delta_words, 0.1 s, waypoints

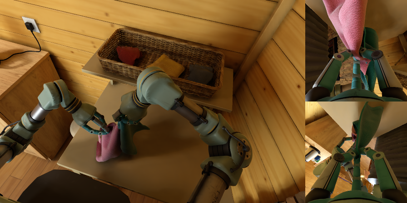R -67 541 347, -42 89 16, -2 17 -98, 3, tips 0 -2 147, 11 9 148, -9 8 147. L -149 674 362, 64 74 -20, 10 18 98, 1, tips 0 10 148, -1 -6 146, -9 -3 149. Base. Camera 874, 6 79 61, 100 -7 0

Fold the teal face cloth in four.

R up 8 away 2 tipaway 1 ccw 5 tipright 9 open 48t500534471i460473458m539475459 L right 8 down 14 near 2 tipright 3 open 55t500463472i466527457m544523453 B500500500
